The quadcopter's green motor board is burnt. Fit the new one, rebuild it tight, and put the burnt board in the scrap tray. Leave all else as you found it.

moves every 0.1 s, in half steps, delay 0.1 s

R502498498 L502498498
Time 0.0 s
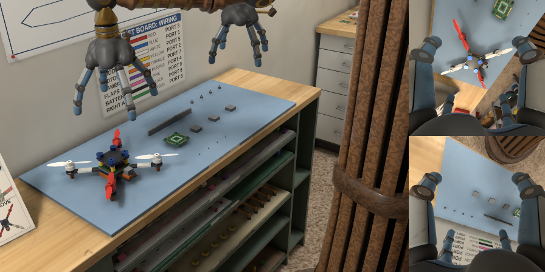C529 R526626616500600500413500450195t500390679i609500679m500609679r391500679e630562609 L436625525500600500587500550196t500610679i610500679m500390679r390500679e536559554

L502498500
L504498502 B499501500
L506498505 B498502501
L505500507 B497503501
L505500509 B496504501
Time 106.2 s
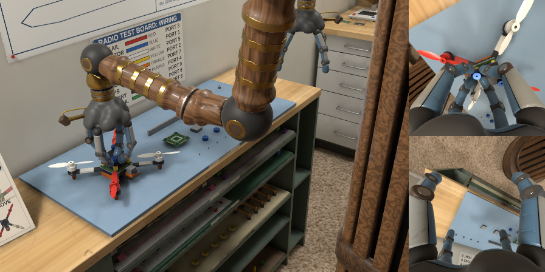C529 R581635619500600500417500444195t500390679i609500679m500609679r391500679e670576565 L431661509500600500405500530021t500520679i520500679m500479679r479500680e520606455

Lt500495500i494500499m500506499r502500499
Lt500495500i498500499m500501499
Lt500497498i494500497m499505497r507499497
Lt500495496i490500494m499510494r512499494
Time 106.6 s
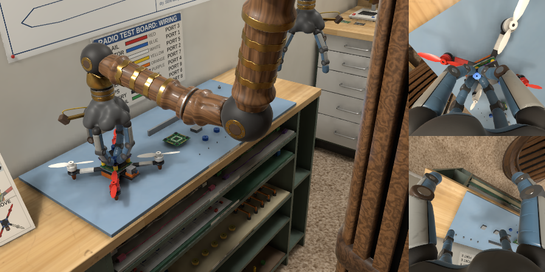C529 R581635619500600500417500444195t500390679i609500679m500609679r391500679e670576565 L431661509500600500405500531017t500517680i518500680m501480680r480500680e520606455

Lt500493494i486500492m499515492r515500492
Lm499514493r514500493
L500498496500470500500t500493496i487499493
L500498496500430500500m499512494e508496521
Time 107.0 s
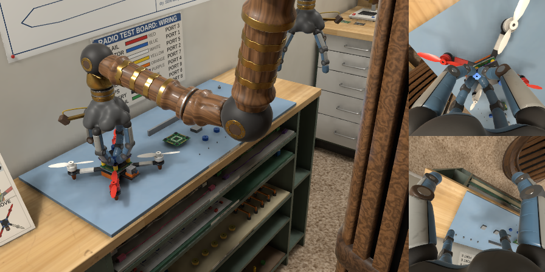C529 R581635619500600500417500444195t500390679i609500679m500609679r391500679e670576565 L432661509500600500404500528016t500517678i517501679m501482679r482501679e520606455

L500498496500408500500i488499494
L502500498500402500500
L502500498500400500500e512492527
L502500498500398500500
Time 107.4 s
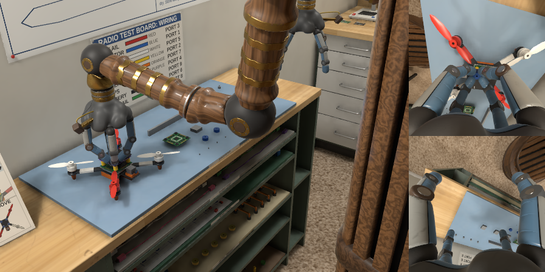C529 R581635619500600500417500444195t500390679i609500679m500609679r391500679e670576565 L432661509500600500413500451016t500517678i517500679m500482679r482501679e523605459

L502500498500396498500e514490540
L500498498500394498500
L502498500498394500500e519482552
L502500500498392500500
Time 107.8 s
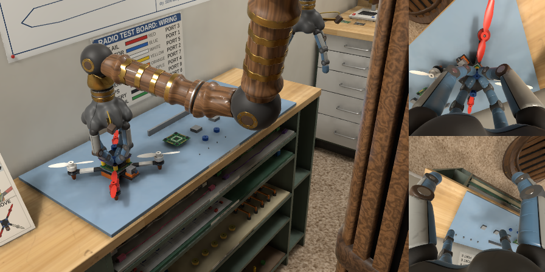C529 R581635619500600500417500444195t500390679i609500679m500609679r391500679e670576565 L432661509500600501465501406016t500517678i517500679m500482679r482501679e525604464

L502500500500392500500r513498493e522472566
L500498500500392498500
L500498500498392498500e519462578
L500500500498392500500
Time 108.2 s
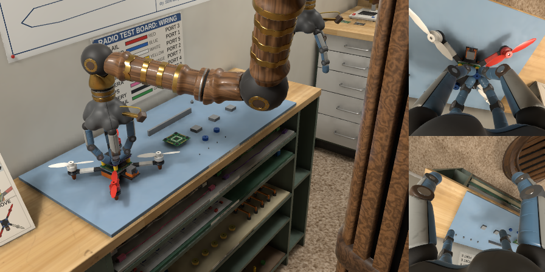C529 R581635619500600500417500444195t500390679i609500679m500609679r391500679e670576565 L432661509501600501545501411016t500517678i517500679m500482679r482501679e531599477

L500500500498392500500e515452578
L498498500498392500500
L498498500498392500500
L498498500500392500500e499442574
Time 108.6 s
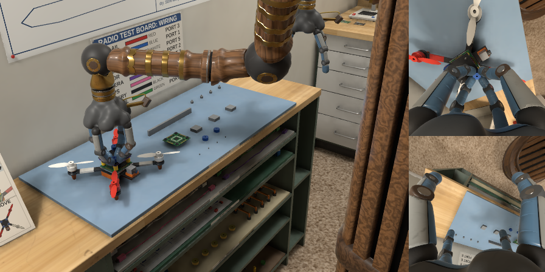C529 R581635619500600500417500444195t500390679i609500679m500609679r391500679e670576565 L432661509500600500596500472016t500517678i516500679m500482679r482501679e535589493

L496498500500392500500
L496498498498392500500
L496498498498392500500
L496498498500392500500e482436559
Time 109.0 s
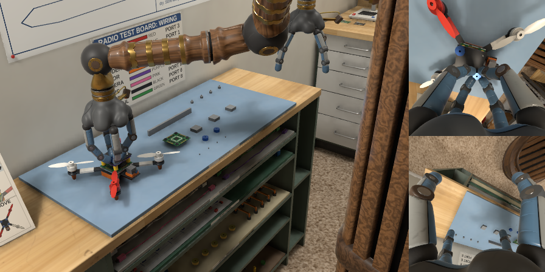C529 R581635619500600500417500444195t500390679i609500679m500609679r391500679e670576565 L432661509501600500580499560016t500517678i516500679m500482679r482501679e534573511

L496498498500392500500
L496498498498392500500
L496498496498390500500
L496498496500390500500
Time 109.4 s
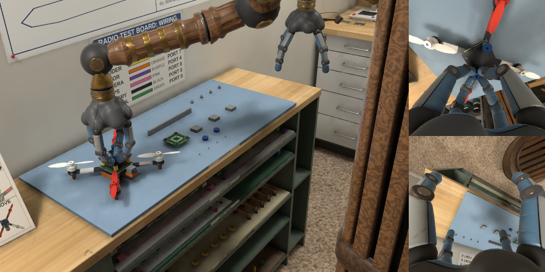C529 R581635619500600500417500444195t500390679i609500679m500609679r391500679e670576565 L432661509501600500520499598016t500517678i516500679m500482679r482501679e531563519

L496498496500392500500e471440535
L496500496498394500500
L498498496498396500500
L498498496498396500500
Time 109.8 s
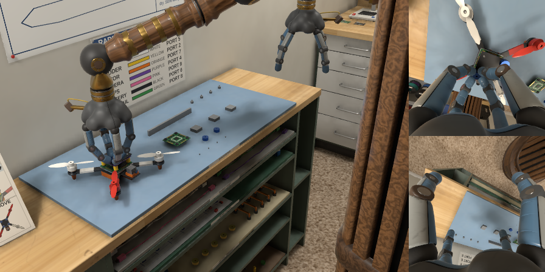C529 R581635619500600500417500444195t500390679i609500679m500609679r391500679e670576565 L432661509501600501435500576016t500517678i517500679m500482679r482501679e524548528

L498500496500396500500e466450519
L498498496500398500500i487500493m500512494r513497494
L498498496498402500500t500495498i490500495m500510495r511498495
L496498496498432500500t500498499i496500498m500504498r504499498
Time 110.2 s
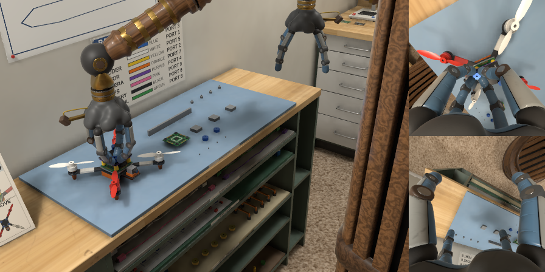C529 R581635619500600500417500444195t500390679i609500679m500609679r391500679e670576565 L432661509501600501402501518016t500517678i517501679m501482679r482501679e519539531

L496498496500470500500t500500499i500499500m500499500r500500499
Lt500501500i501499500r499500500
L496498496t500502500i502499500m499498500r498500500
Lt500502500i502500500m499498500r498500500
Lt500504499i504500499m499496499r496500499
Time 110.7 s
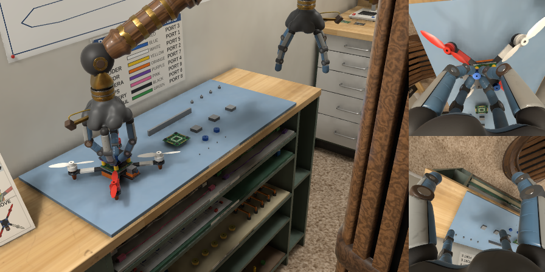C529 R581635619500600500417500444195t500390679i609500679m500609679r391500679e670576565 L432661509501600500400501496021t500520678i519500680m501479679r479501680e516535532

Lt500502500
Li504500500m500498500r497500500
L498498496t500501500
Lt500501500
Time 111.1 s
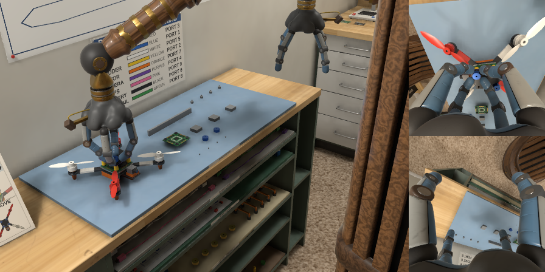C529 R581635619500600500417500444195t500390679i609500679m500609679r391500679e670576565 L432661509501600500400501496026t500522678i523500679m500476679r476501679e516535532

hold
L498500496t500501501r500499500
hold
hold
L500498498500542500500e508514497
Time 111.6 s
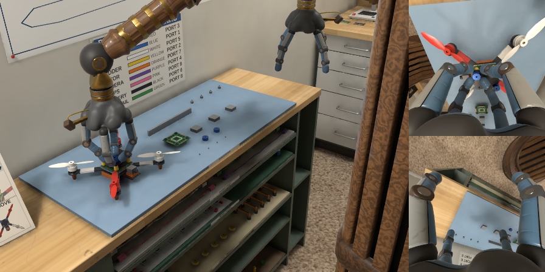C529 R581635619500600500417500444195t500390679i609500679m500609679r391500679e670576565 L431661509501600500400501496028t500524679i523500679m500476679r476500679e516535532

L500498498500586500500
L500500498500602500500
L500502498502604500500
L500502496502604500500
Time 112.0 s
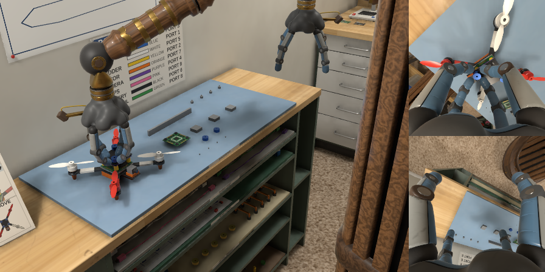C529 R581635619500600500417500444195t500390679i609500679m500609679r391500679e670576565 L431661509501600500422501562028t500524679i524500679m500476679r476500679e522545529

L500500496502604500500
L498500496502602500500e523550474
L498500496502602500500
L500500498502604500500
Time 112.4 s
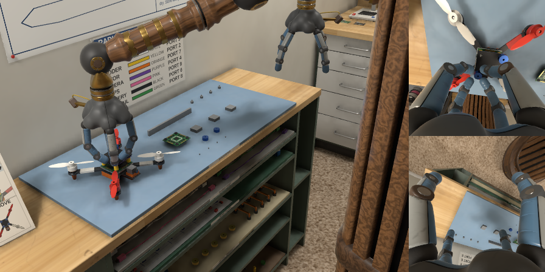C529 R581635619500600500417500444195t500390679i609500679m500609679r391500679e670576565 L431661509500600500489500599028t500524679i524500679m500476679r476500679e528556523

L500500498502606500500
L500500496502608500500
L500502496502608500500e512556457
L500502498502608500500
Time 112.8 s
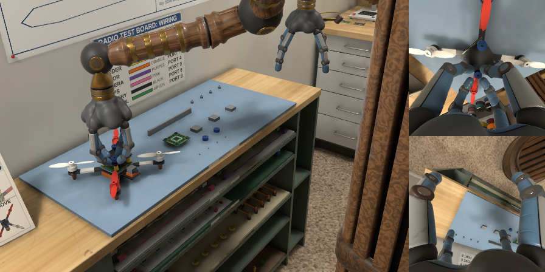C529 R581635619500600500417500444195t500390679i609500679m500609679r391500679e670576565 L432661509500600500565500576028t500524679i524500679m500476679r476500679e533569514

L498500498502608500500
L498500496502608500500
L500500496500608498500e497554442
L500502496500608498500
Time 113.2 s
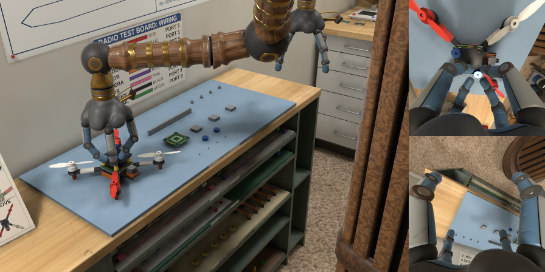C529 R581635619500600500417500444195t500390679i609500679m500609679r391500679e670576565 L431661509500600500599500514028t500524679i524500679m500476679r476500679e535580505

L498500498502606500500
L498500496504606500500e486550432
L498500496502608498500
L498500496502608498500e478540434
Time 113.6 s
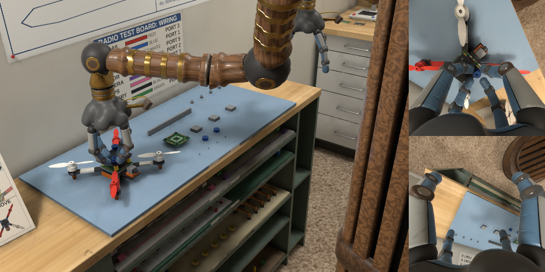C529 R581635619500600500417500444195t500390679i609500679m500609679r391500679e670576565 L431661509500600500577500437028t500524679i524500679m500476679r476500679e534591490

L500500496502608500500
L500500496502608500500e476532437
L498500496502608500500
L498500498502608498500e472520451
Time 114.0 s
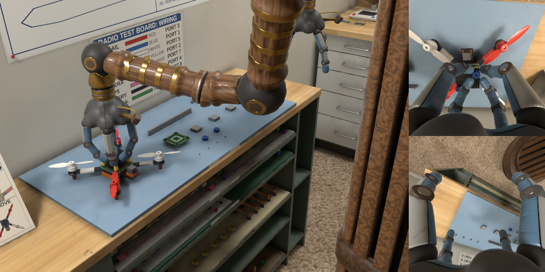C529 R581635619500600500417500444195t500390679i609500679m500609679r391500679e670576565 L431661509500600499495499400028t500524679i524500679m500476679r476500679e528602471

L500500496502608498500
L498500496502606500500e479510464
L498500496502604500500
L500500498502602500500
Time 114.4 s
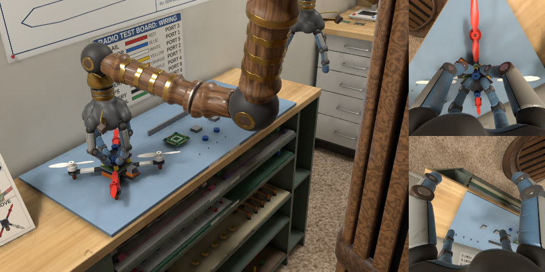C529 R581635619500600500417500444195t500390679i609500679m500609679r391500679e670576565 L431661509500600499424500435028t500524679i524500679m500476679r476500679e523604462

L500500496502602500500e486506483
L498498496502602500500
L498498500502600500500
L498500498502586500500t500496500i496500500m500504500r504500500
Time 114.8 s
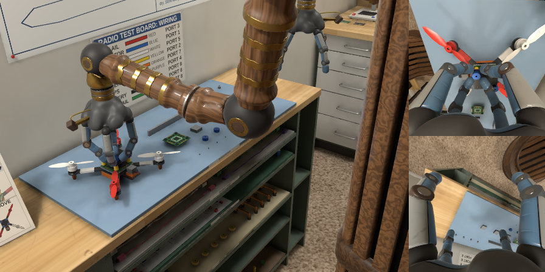C529 R581635619500600500417500444195t500390679i609500679m500609679r391500679e670576565 L431661509500600500400500497028t500524679i524500679m500476679r476500679e521606458

L500500496502552500500t500495500i494500500m500505500r505500500
L500498496502520500500t500494500m500506500r506500500
Lt500494500i494500500m500506500r506500500
L500500498500500500500t500494499i494500499m500501499r501500499
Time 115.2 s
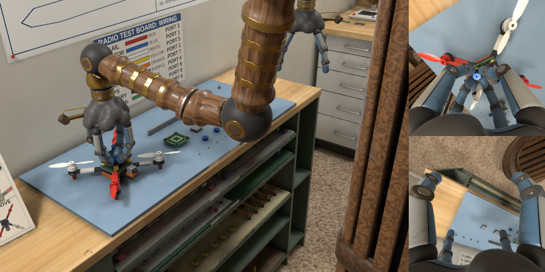C529 R581635619500600500417500444195t500390679i609500679m500609679r391500679e670576565 L432661509500600501405500531018t500517679i518500679m500480680r480500680e520606455

Lt500494500i494500500
Lt500497498i496499498m500507497r506500497
Lt500495496i492500495m500512495r511500495
Lt500492494i488500492m500517492r515500493
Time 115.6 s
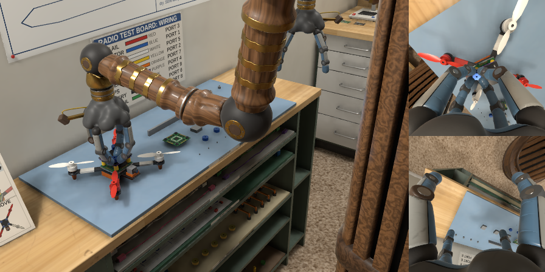C529 R581635619500600500417500444195t500390679i609500679m500609679r391500679e670576565 L431661509500600500405500531016t500515680i516500680m500480680r481500679e520606455

Lt500493496i490500494m500513494r512500495
Lt500494497i491499495m500511495r510500496
L500498498
Lm499511495r510499495
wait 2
L500500498500458500500e504496516
L500500496500416500500
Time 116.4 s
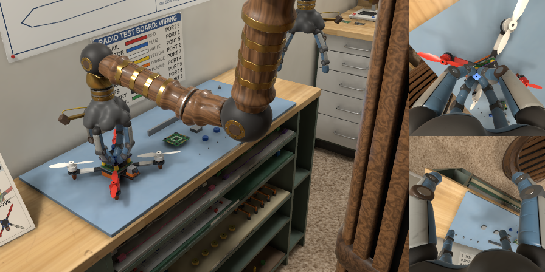C529 R581635619500600500417500444195t500390679i609500679m500609679r391500679e670576565 L432661509500600500404500527015t500515679i516500679m500481680r482500679e520606456

L500500496500402500500t500493496i489499494m499513493r511500494
L500500496500402500500t500492496i488499493m498514493r512500494e512494525
L500500496500400500500i487499492m498515492r513500493
L502500496498398500500
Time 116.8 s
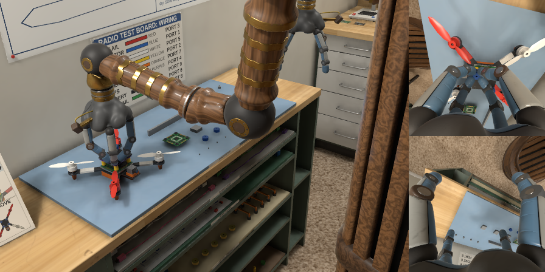C529 R581635619500600500417500444195t500390679i609500679m500609679r391500679e670576565 L432661509500600501407500463014t500515679i516501679m501481680r482499679e522605458

L502500496498396498500r513501494e514488540
L500500498500396498500i487498493
L502498498500396500500e519484550
L502498498498394500500
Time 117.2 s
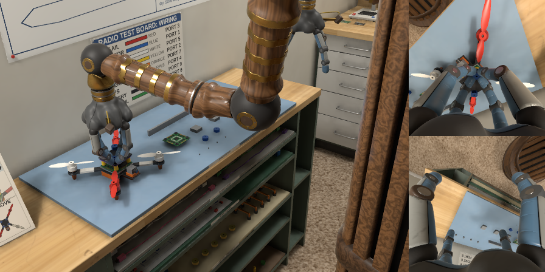C529 R581635619500600500417500444195t500390679i609500679m500609679r391500679e670576565 L432661509500600501469501405014t500515679i516501679m501482680r483499679e527603467

L502500498498392500500e522472566
L500500498498392498500m497514493
L500498498500390498500e521462576
L500498498498390500500
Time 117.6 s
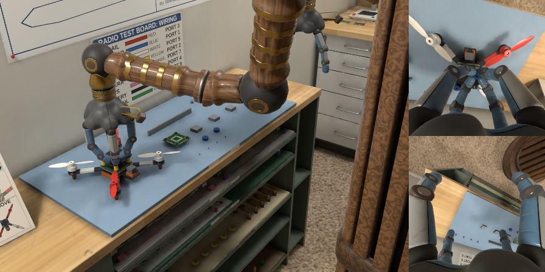C529 R581635619500600500417500444195t500390679i609500679m500609679r391500679e670576565 L432661509500600501540501408014t500515679i516501679m501482680r483500679e531599477

L500500498498392500500e515452578
L500500498498392500500
L500498500498392500500
L500500498498392500500
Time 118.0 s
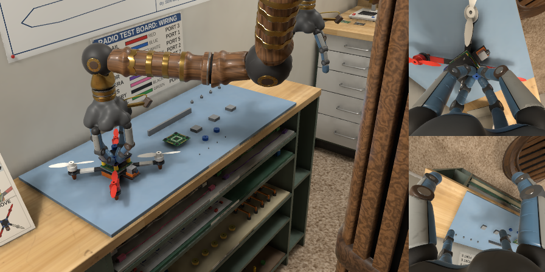C529 R581635619500600500417500444195t500390679i609500679m500609679r391500679e670576565 L433661509500600501597500478014t500515679i516501679m501482680r483500679e536586497

L500500498500392500500e495438572
L498498498500392500500
L498498498498390500500
L498500498498390500500
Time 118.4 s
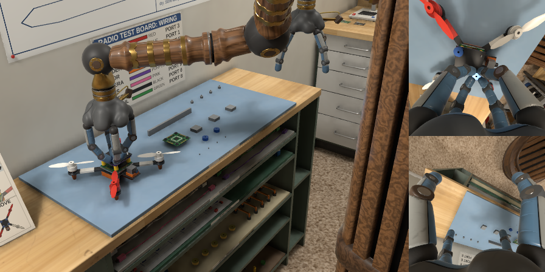C529 R581635619500600500417500444195t500390679i609500679m500609679r391500679e670576565 L432661509500600501582499557014t500515679i516501679m501482680r483500679e535572511

L498500498500392500500
L498498498500392500500t500491495m496514492
L498498498500392500500
L498500498500394500500
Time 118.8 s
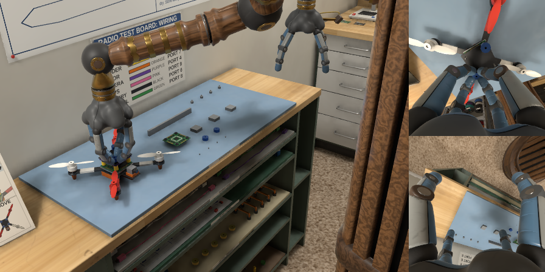C529 R581635619500600500417500444195t500390679i609500679m500609679r391500679e670576565 L432661510500600501514499599014t500515679i516501679m501482680r483500679e530560521

L498500496498396500500e469440535
L498498496498398500500
L498498496500396500500
L498498496500396500500
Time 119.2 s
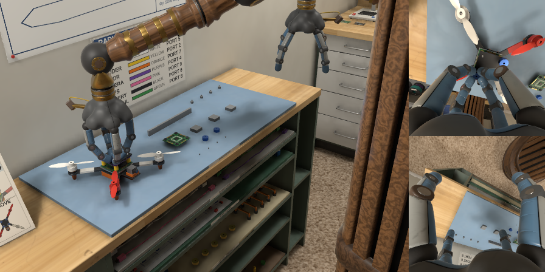C529 R581635619500600500417500444195t500390679i609500679m500609679r391500679e670576565 L432661509500600500447500585014t500515679i516501679m501482679r483500679e526550527

L498498496500396500500
L498500496498396500500
L498498496498404500500
L498496496500440500500
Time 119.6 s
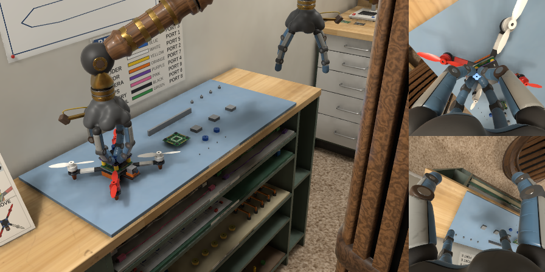C529 R581635619500600500417500444195t500390679i609500679m500609679r391500679e670576565 L432661509500600500402500522014t500515679i516500679m500481679r482500680e519539531

L498492496
L498484498m499514493r514500492
L500480498t500493496i489499494m499512494r512499493
L500484496t500494497i491499496m499510496r510499495
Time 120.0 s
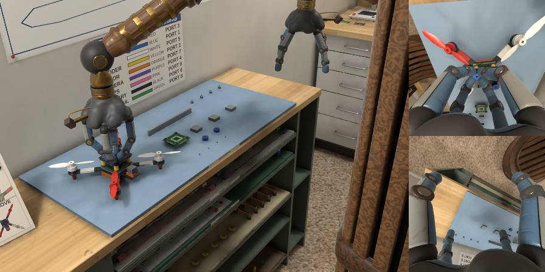C529 R581635619500600500417500444195t500390679i609500679m500609679r391500679e670576565 L432659509500600500400500495014t500515679i516500679m499481679r482501680e517535533

L500488496r510499495
Lm499511495
Li491500495
L498500496
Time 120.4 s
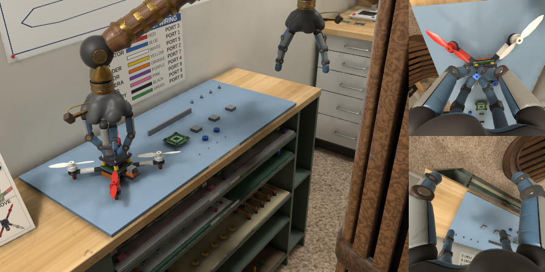C529 R581635619500600500417500444195t500390679i609500679m500609679r391500679e670576565 L432656509500600500400500496015t500515679i516500679m499481680r481500680e518533533

hold
hold
hold
L502494498500506500500e498494502
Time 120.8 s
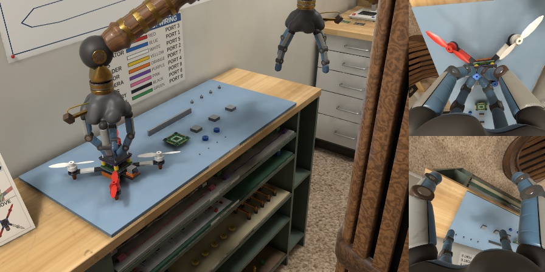C529 R581635619500600500417500444195t500390679i609500679m500609679r391500679e670576565 L432656509500600500400500496015t500515679i516500679m499481680r481500680e518533533

L506490501500516500500
L519490512500532500500
L536496521500546500500m500512494r511498495
L553500531500562500500t500493496m500513493r512498493
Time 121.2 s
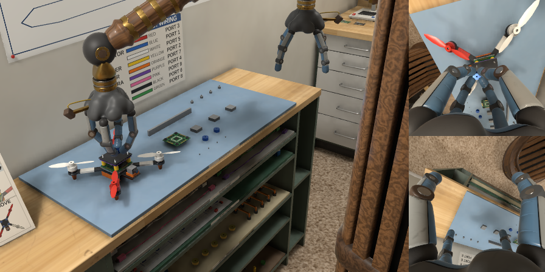C529 R581635619500600500417500444195t500390679i609500679m500609679r391500679e670576565 L435655511500600500401500513015t500515679i516500679m499481680r481500680e521533534

L565504540500578500500t500492496i489500494m500514493r513499493
L576506549500590500500t500492495i488500493m499515492r514499492
L584508552502596500500
L587510554502598500500
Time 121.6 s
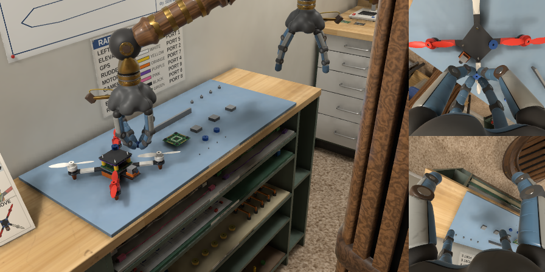C529 R581635619500600500417500444195t500390679i609500679m500609679r391500679e670576565 L450656521500600500427500568014t500515678i516500679m500481680r482499679e540538532

L585510554500600500500t500492496e593530469
L587512554500600498500
L587514554500598498500
L585514554502598498500
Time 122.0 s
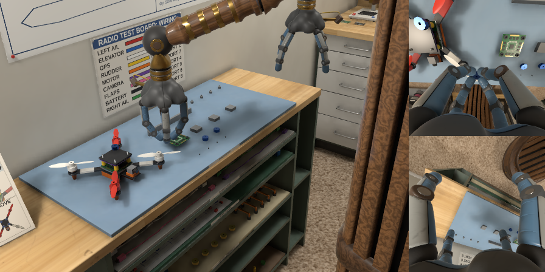C529 R581635619500600500417500444195t500390679i609500679m500609679r391500679e670576565 L469658533500600499494501600014t500515679i516500679m500481680r482499679e562545525

L585514556502600498500
L585514554502600500500
L587516554502600500500
L585516554502600498500
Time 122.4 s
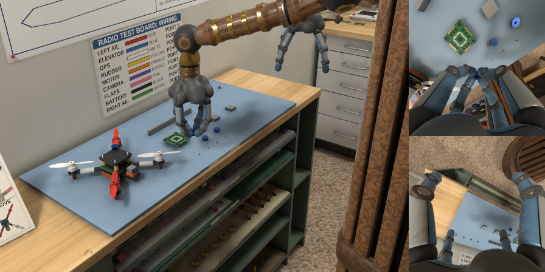C529 R581635619500600500417500444195t500390679i609500679m500609679r391500679e670576565 L488662546500600500565500576014t500515679i516501679m500481680r482499679e578554513

L585516554500598498500e532532455
L585516554502590500500
L585516556502580498500
L582516552500566498500
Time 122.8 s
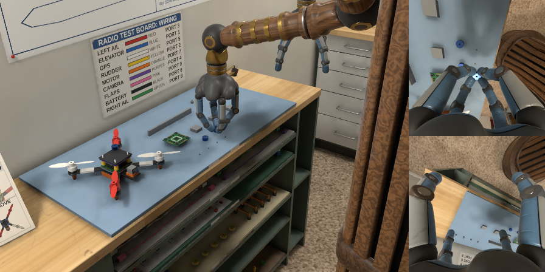C529 R581635619500600500417500444195t500390679i609500679m500609679r391500679e670576565 L508665559499600500599501515014t500515679i516500679m500481680r482499679e587561501

L578516549502550498500
L563524538502532498500
L546530528502518498500e494504499
L523534514e487506505
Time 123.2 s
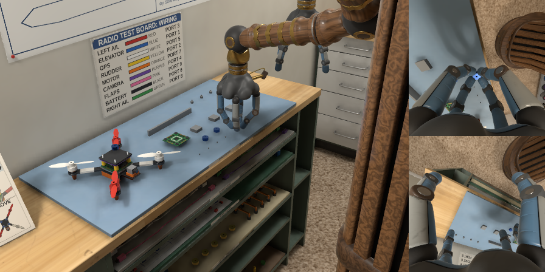C529 R581635619500600500417500444195t500390679i609500679m500609679r391500679e670576565 L524671569500600500598500480014t500515679i516500679m500481680r482499679e589565496

L506532503t500494497i491499495m499512494r510500495e486510503
L498524496502500500500t500498499i497500498m500504498r503500498e488508501
L498512496t500501500i501500500m500499500r499500500e492504501
Lt500501500i501500500m500499500r499500500
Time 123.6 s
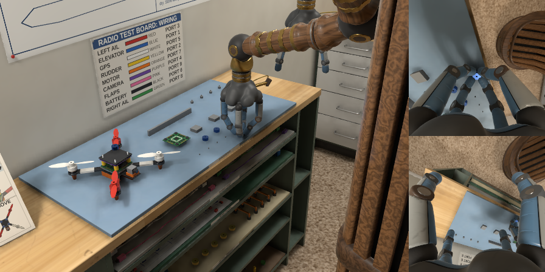C529 R581635619500600500417500444195t500390679i609500679m500609679r391500679e670576565 L525677570500600500598500479016t500516679i517501679m500481680r481500680e587567496

Lt500502500i502500500m500498500r498500500
Lt500502500i502500500m500497500r498500500
Lt500506499i506500499m499494499r495500499
Lt500507499i507500499m499492499r495500499
